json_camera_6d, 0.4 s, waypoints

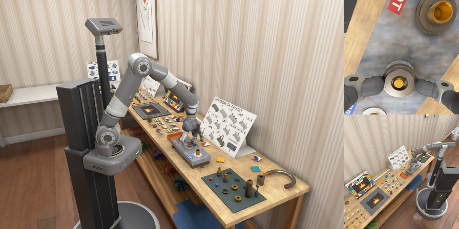R 112 182 1474, 0 92 39, 64 -30 70, 41, tips 0 -36 159, 30 95 176, 0 29 160, -30 95 176. Base. Camera 822, -1 -92 -39
{"arm": {"position": [0.112, 0.182, 1.474], "rotation": [-0.765, -0.253, 0.592, 0.644, -0.300, 0.704], "gripper": 0.041, "thumb": [0.000, -0.036, 0.159], "index": [0.030, 0.095, 0.176], "middle": [0.000, 0.029, 0.160], "ring": [-0.030, 0.095, 0.176]}, "base": [0.000, 0.000, 0.000]}

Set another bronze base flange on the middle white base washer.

{"arm": {"position": [0.112, 0.194, 1.479], "rotation": [-0.764, -0.252, 0.593, 0.645, -0.301, 0.703], "gripper": 0.026, "thumb": [0.000, -0.025, 0.154], "index": [0.030, 0.095, 0.176], "middle": [0.000, 0.012, 0.152], "ring": [-0.030, 0.095, 0.176]}, "base": [0.000, 0.000, 0.000]}
